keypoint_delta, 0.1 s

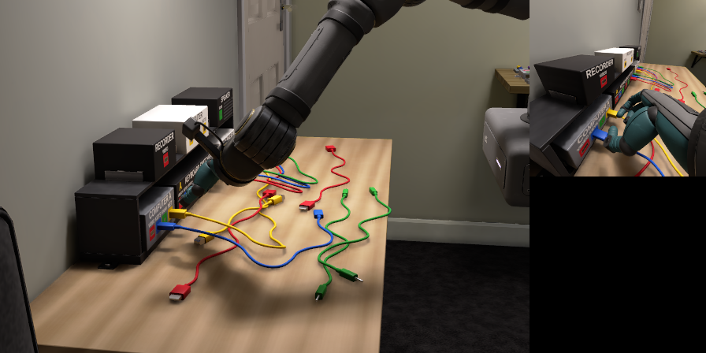R -122 328 1024, -69 71 13, 16 -2 99, 10, tips 14 24 91, 15 55 92, 5 37 62. Base. Camera 1165, 0 28 96, 100 1 0

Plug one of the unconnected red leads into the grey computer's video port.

R500500500501500505500500496t500500500i500500500m500500500 B501502500
